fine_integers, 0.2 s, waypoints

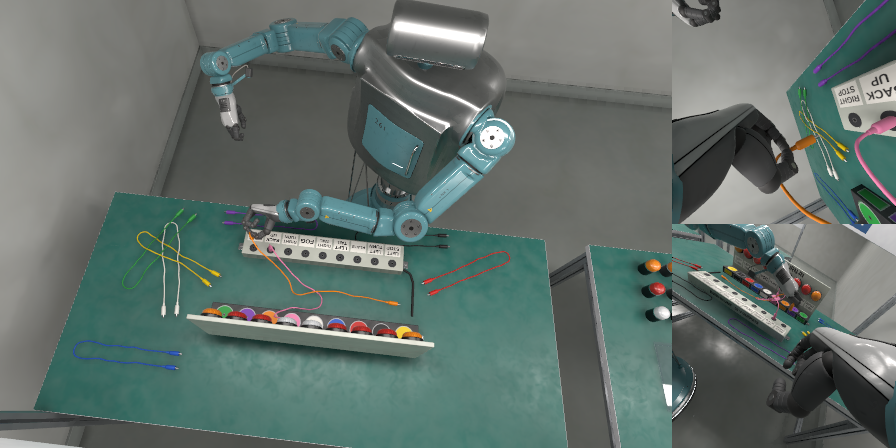R 367 -401 189, -16 20 -97, 77 64 1, 10, tips 18 29 106, 18 65 107, 7 43 74. L 598 -139 166, 85 -2 -53, 3 100 0, 0, tips 19 -37 107, 20 -48 108, 6 -45 62. Base. Camera 801 345 1293, -33 -26 -91, -67 74 3
36662,-40120,18902,-12310,-26285,-1700,958,1775,2924,10618,1756,6461,10749,663,4304,7404,59844,-13941,16556,305,21293,-105,0,1927,-3657,10666,1952,-4832,10785,615,-4513,6249,0,0,0

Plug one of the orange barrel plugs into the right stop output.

36675,-40089,18892,-12308,-26280,-1715,977,1756,2862,10632,1784,6524,10756,662,4311,7423,60208,-14815,12362,275,20544,-145,0,2124,-6195,8757,2556,-2622,8665,611,-4466,6207,4,2,-1
